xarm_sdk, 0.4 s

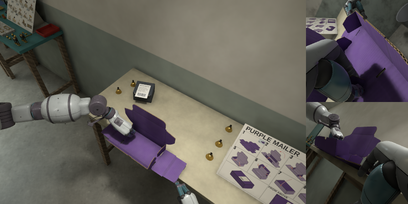R 588 -240 764, 35 72 -61, 26 54 80, 47, tips 21 10 153, 21 101 155, 9 54 93. L 646 137 824, 39 -8 -92, -3 99 -10, 0, tips 21 -48 152, 25 -66 155, 9 -56 79. Base. Camera 224 -346 1809, 52 41 -75, 64 -76 3
right.set_servo_cartesian([588.4, -240.3, 764.2, 127.3, 0.0, 154.2])
right.set_gripper_position(336)
right.move_thumb(21.4, 10.3, 153.0)
right.move_index(20.5, 101.3, 154.6)
right.move_middle(8.8, 54.1, 93.2)
left.set_servo_cartesian([646.2, 137.3, 823.6, -173.9, 22.8, -175.8])
left.set_gripper_position(0)
left.move_thumb(20.7, -47.7, 152.1)
left.move_index(24.8, -65.9, 155.3)
left.move_middle(8.6, -56.1, 79.1)
base.move(0.0, 0.0, 0.0)

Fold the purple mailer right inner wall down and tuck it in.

right.set_servo_cartesian([587.3, -217.8, 817.6, 139.5, -2.7, 149.5])
right.set_gripper_position(354)
right.move_thumb(21.5, 10.1, 153.1)
right.move_index(21.9, 107.8, 154.6)
right.move_middle(8.7, 54.1, 93.3)
left.set_servo_cartesian([645.8, 135.3, 803.5, -173.9, 21.9, -176.5])
left.move_thumb(24.0, -67.9, 145.1)
left.move_index(29.0, -41.9, 144.6)
left.move_middle(8.7, -55.5, 78.8)
base.move(0.0, 0.1, 0.0)
